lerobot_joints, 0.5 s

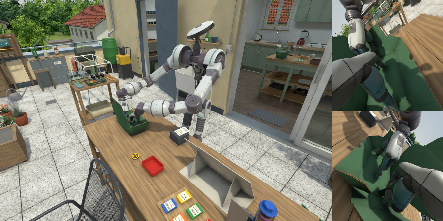R joints 31 46 -25 90 75 -61 -60, 684 -337 49, 26 -6 -96, 38 92 4, 0, tips 24 46 133, 28 64 135, 9 55 79. L joints 68 13 -84 75 78 -47 -32, 653 -202 17, 8 0 -100, -7 100 -1, 88, tips 20 16 151, 21 -130 153, 8 -54 93. Torso joints 567. Base. Camera 1408 970 934, -62 -62 -49, -70 72 -2
{"right_j1.pos": 31.4, "right_j2.pos": 45.7, "right_j3.pos": -24.6, "right_j4.pos": 90.2, "right_j5.pos": 74.5, "right_j6.pos": -61.2, "right_j7.pos": -60.3, "right_grip.pos": 0, "right_thumb_x.pos": 24.3, "right_thumb_y.pos": 45.6, "right_thumb_z.pos": 132.7, "right_index_x.pos": 28.1, "right_index_y.pos": 63.7, "right_index_z.pos": 135.4, "right_middle_x.pos": 9.1, "right_middle_y.pos": 55.3, "right_middle_z.pos": 78.9, "left_j1.pos": 68.1, "left_j2.pos": 12.9, "left_j3.pos": -83.8, "left_j4.pos": 74.9, "left_j5.pos": 77.6, "left_j6.pos": -47.1, "left_j7.pos": -32.0, "left_grip.pos": 74, "left_thumb_x.pos": 19.7, "left_thumb_y.pos": 16.0, "left_thumb_z.pos": 150.8, "left_index_x.pos": 21.4, "left_index_y.pos": -129.7, "left_index_z.pos": 152.6, "left_middle_x.pos": 8.3, "left_middle_y.pos": -54.4, "left_middle_z.pos": 92.8, "t1.pos": 567.2, "forward.pos": 0.0, "left.pos": 0.0, "turn_left.pos": 0.0}

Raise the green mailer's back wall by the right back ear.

{"right_j1.pos": 31.7, "right_j2.pos": 45.6, "right_j3.pos": -24.8, "right_j4.pos": 90.2, "right_j5.pos": 74.1, "right_j6.pos": -61.4, "right_j7.pos": -60.1, "right_grip.pos": 0, "right_thumb_x.pos": 26.2, "right_thumb_y.pos": 61.4, "right_thumb_z.pos": 124.0, "right_index_x.pos": 31.3, "right_index_y.pos": 46.3, "right_index_z.pos": 123.3, "right_middle_x.pos": 9.1, "right_middle_y.pos": 55.4, "right_middle_z.pos": 78.9, "left_j1.pos": 72.3, "left_j2.pos": 15.9, "left_j3.pos": -82.7, "left_j4.pos": 81.9, "left_j5.pos": 76.2, "left_j6.pos": -50.4, "left_j7.pos": -23.4, "left_grip.pos": 70, "left_thumb_x.pos": 22.2, "left_thumb_y.pos": 12.7, "left_thumb_z.pos": 152.4, "left_index_x.pos": 21.5, "left_index_y.pos": -129.1, "left_index_z.pos": 153.1, "left_middle_x.pos": 8.4, "left_middle_y.pos": -54.8, "left_middle_z.pos": 93.3, "t1.pos": 565.8, "forward.pos": 0.0, "left.pos": 0.0, "turn_left.pos": 0.0}
